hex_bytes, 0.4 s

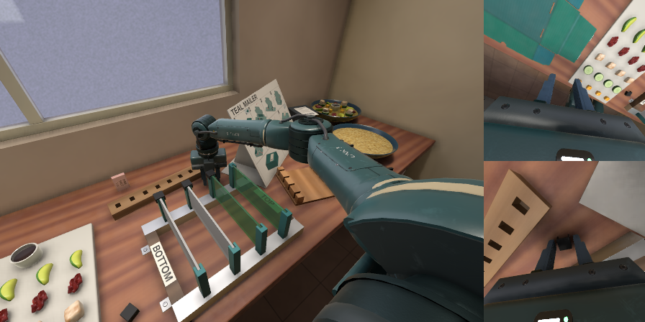R -107 476 530, 0 100 0, 99 0 15, 35. L -522 274 -86, 0 100 0, 59 0 81, 35. Base. Camera 492, 0 59 81, 100 0 0

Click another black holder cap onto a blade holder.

80580280E800800800FFF800800800800800800AF8800800800
